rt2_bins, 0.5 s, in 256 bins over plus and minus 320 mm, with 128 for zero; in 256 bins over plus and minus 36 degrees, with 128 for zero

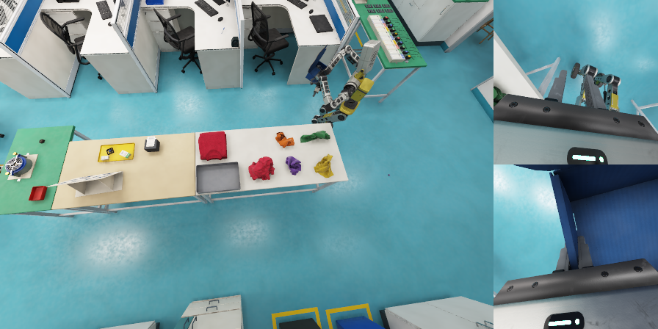R 454 116 166, 50 -2 -87, -4 -100 0, 9. L 324 331 203, 0 0 -100, 18 -98 0, 32. Base. Camera 150 1904 1682, 17 -29 -94, -80 -60 4

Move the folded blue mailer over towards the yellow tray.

0 128 128 128 128 128 128 239 128 128 128 128 128 128 180 170 131 153
